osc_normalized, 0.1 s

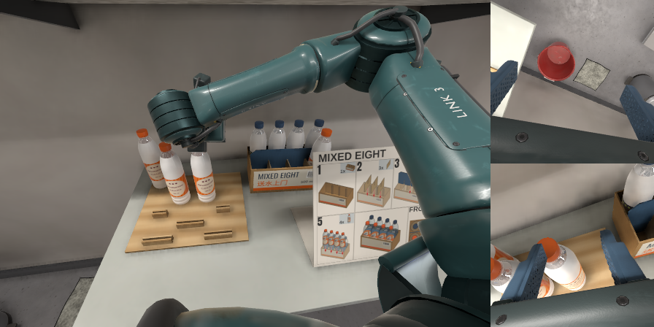R 529 -90 276, 74 -29 -60, -37 -93 0, 58. L 272 396 329, 0 0 -100, 0 100 0, 110. Base. Head -21 39. Camera 109 -31 516, 73 -28 -63, -36 -93 0

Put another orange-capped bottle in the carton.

[0.011, 0.071, -0.005, -0.009, -0.025, 0.025, -0.06, 0.000, 0.000, 0.000, 0.000, 0.000, 0.000, -1.00, 0.000, 0.000, 0.000, 0.000, 0.000]
